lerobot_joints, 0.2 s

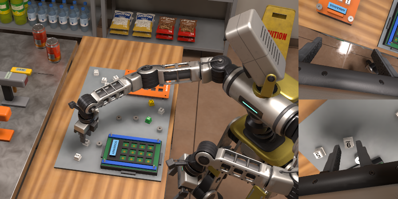R joints 77 40 -67 44 -113 90 67, 584 -429 60, 5 -11 -99, -91 -42 0, 34. L joints 107 30 -92 88 -84 72 -160, 540 65 234, 33 -27 -90, -64 -77 0, 110. Torso joints 414. Base. Camera 1147 654 1472, -45 -55 -70, -79 61 3
{"right_j1.pos": 76.9, "right_j2.pos": 39.9, "right_j3.pos": -67.5, "right_j4.pos": 44.4, "right_j5.pos": -113.3, "right_j6.pos": 90.0, "right_j7.pos": 67.2, "right_grip.pos": 31, "left_j1.pos": 107.0, "left_j2.pos": 30.3, "left_j3.pos": -92.4, "left_j4.pos": 88.4, "left_j5.pos": -83.9, "left_j6.pos": 72.5, "left_j7.pos": -160.0, "left_grip.pos": 100, "t1.pos": 413.6, "forward.pos": 0.0, "left.pos": 0.0, "turn_left.pos": 0.0}

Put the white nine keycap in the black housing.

{"right_j1.pos": 75.0, "right_j2.pos": 39.2, "right_j3.pos": -67.6, "right_j4.pos": 43.2, "right_j5.pos": -113.5, "right_j6.pos": 87.7, "right_j7.pos": 68.5, "right_grip.pos": 31, "left_j1.pos": 107.0, "left_j2.pos": 30.4, "left_j3.pos": -92.4, "left_j4.pos": 88.5, "left_j5.pos": -83.9, "left_j6.pos": 72.4, "left_j7.pos": -160.0, "left_grip.pos": 100, "t1.pos": 413.6, "forward.pos": -0.3, "left.pos": 0.0, "turn_left.pos": 0.0}
